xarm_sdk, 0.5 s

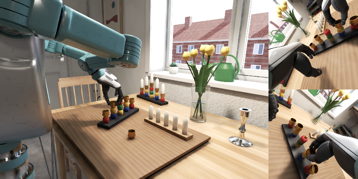R 432 -11 125, 0 1 -100, 79 -61 0, 22, tips 14 28 124, 24 64 125, 6 65 125. L 519 160 124, 0 0 -100, -64 76 0, 52, tips 15 -13 124, 24 -80 126, 6 -80 125. Base. Camera 19 -706 374, 60 77 -23, 79 -62 0
right.set_servo_cartesian([432.1, -10.7, 125.0, 180.0, -0.4, 52.0])
right.set_gripper_position(195)
right.move_thumb(13.8, 27.7, 124.2)
right.move_index(23.8, 64.2, 125.4)
right.move_middle(5.8, 65.3, 124.8)
left.set_servo_cartesian([519.3, 160.4, 124.1, -179.9, -0.2, -139.9])
left.set_gripper_position(459)
left.move_thumb(15.1, -13.3, 124.2)
left.move_index(23.8, -80.4, 125.7)
left.move_middle(6.5, -79.9, 125.1)
base.move(0.0, 0.0, 0.0)

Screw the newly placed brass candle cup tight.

right.set_servo_cartesian([432.0, -11.0, 126.0, 180.2, -0.6, 50.2])
right.set_gripper_position(62)
right.move_thumb(17.6, 37.6, 122.1)
right.move_index(23.2, 59.1, 124.2)
right.move_middle(5.8, 60.2, 123.0)
left.set_servo_cartesian([519.4, 160.2, 124.3, -179.9, -0.2, -139.9])
left.move_thumb(15.2, -13.2, 124.2)
left.move_index(23.8, -81.0, 125.1)
left.move_middle(6.5, -80.1, 125.2)
